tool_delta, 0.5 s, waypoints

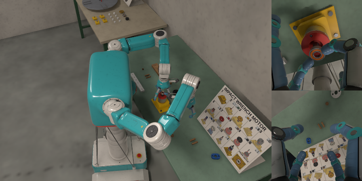R 235 995 775, 0 100 0, 78 0 62, 65, tips 0 -39 123, 39 0 123, 0 39 123, -39 0 123. L 159 1204 1098, 0 100 0, 74 -1 -67, 23, tips 0 19 111, 79 0 120, 0 -17 111, -80 0 119. Base. Camera 1329, -1 73 68, 100 2 0

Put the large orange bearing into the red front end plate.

R500500500500500500499t500500500i500500500m500500500r501500500 L500500504500500500485t500497498i501500500m500505497r500500500 B500500500
